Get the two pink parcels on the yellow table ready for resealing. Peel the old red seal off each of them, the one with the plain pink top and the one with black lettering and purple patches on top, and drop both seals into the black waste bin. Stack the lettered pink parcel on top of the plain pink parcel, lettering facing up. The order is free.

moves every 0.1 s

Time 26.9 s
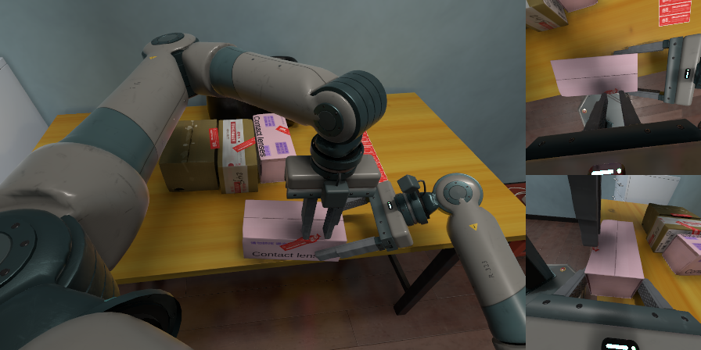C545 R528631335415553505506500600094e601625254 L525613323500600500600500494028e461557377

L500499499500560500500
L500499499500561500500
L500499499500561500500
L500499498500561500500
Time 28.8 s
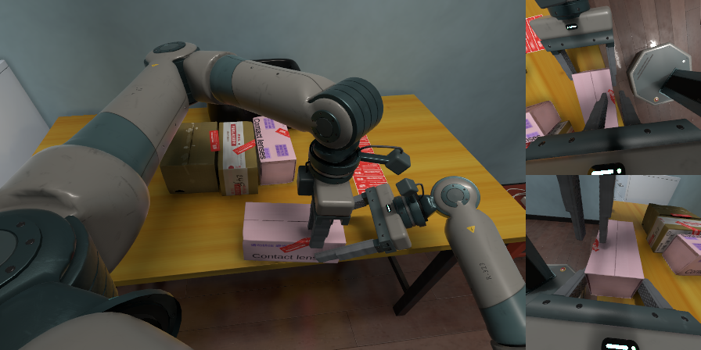C545 R528634335415553505506500600094e601626253 L525615323500600500496500400028e461561376

Re497489495 Le497496499
Re496487495 Le497495499
Re495486494 Le497494498
Re495484494 Le496494498
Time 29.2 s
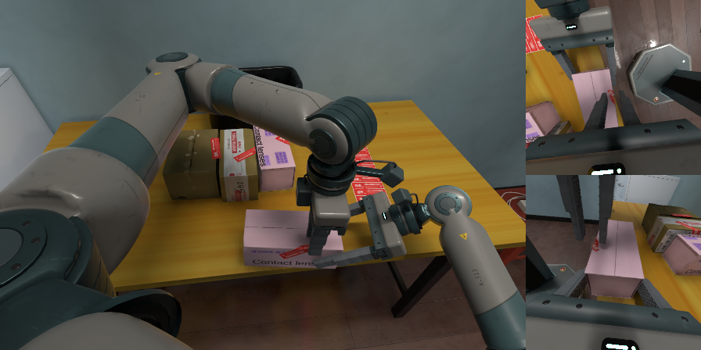C545 R528641335415553505506500600094e600629252 L525622323500600500496500400028e460566376

Re494483494 Le496493498
Re495482494 Le496492497
Re494482495 Le496492497
Re495481495 Le496492497
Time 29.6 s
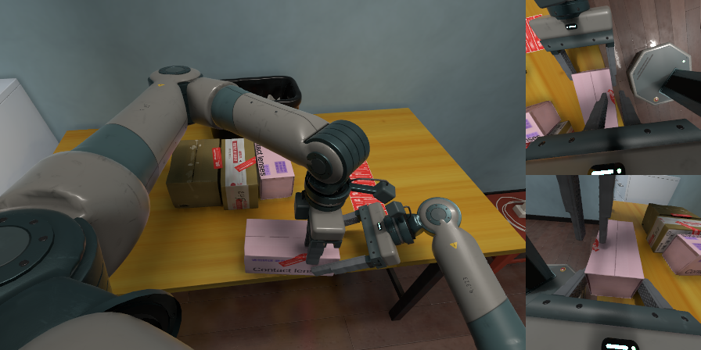C545 R528649335415553505506500600094e598631250 L525631323500600500496500400028e459572375

Re494481496 Le495492497
Re494481496 Le495491497
Re494481496 Le496491496
Re494480497 Le496490496
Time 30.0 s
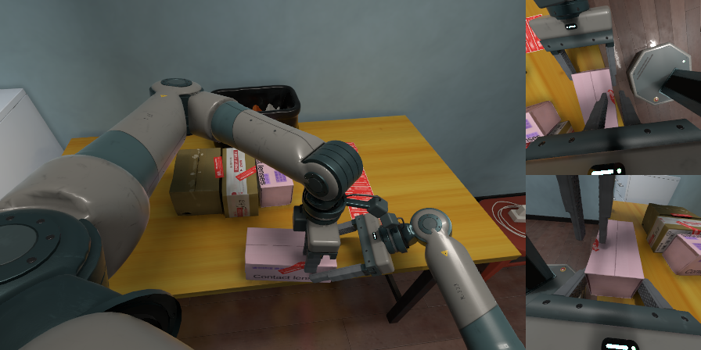C545 R528657335415553505506501600094e596632248 L525639323500600500496500400028e458576374

Re494479497 Le496490496
Re494481498 Le496490496
Re495484499 L500498499e496492497
Re496488499 Le497494498
